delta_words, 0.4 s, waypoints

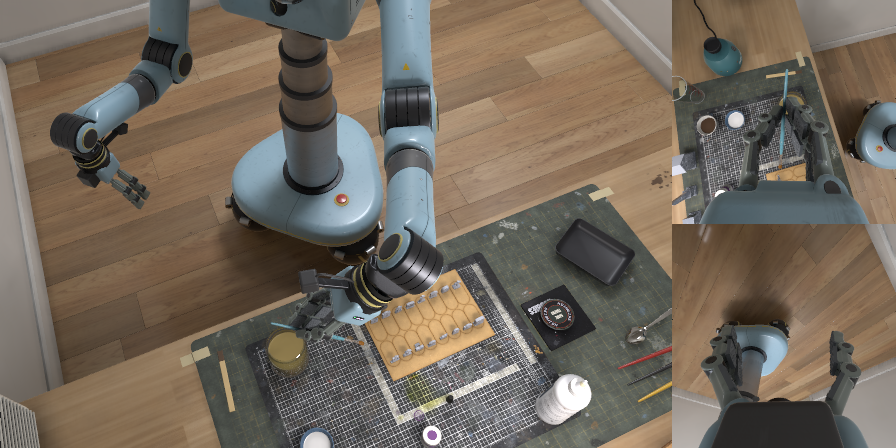R -509 1089 732, 3 100 7, -93 0 37, 104. L -64 843 313, -65 75 -11, -12 4 99, 4. Camera 1788, -1 86 51, 100 2 0

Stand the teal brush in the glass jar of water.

R right 0 tipaway 0 L left 24 up 29 near 22 tipaway 4 ccw 19 tipleft 18 close 4
